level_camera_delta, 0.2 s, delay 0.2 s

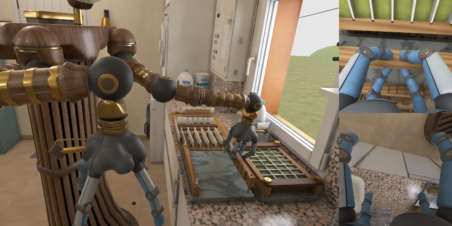R -105 374 411, 0 100 0, 45 0 89, 195, tips 0 -110 179, 109 0 179, 0 109 179, -109 0 179. L 363 580 973, -10 99 3, 79 9 -60, 30, tips 0 24 178, 24 2 177, -2 -26 178, -27 -3 177. Base. Camera 697, 1 35 94, 100 -4 0

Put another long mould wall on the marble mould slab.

R500500500500500500500r500500500 L500537500500500500485t500488494i492491496m510512494r509510496 B500500500
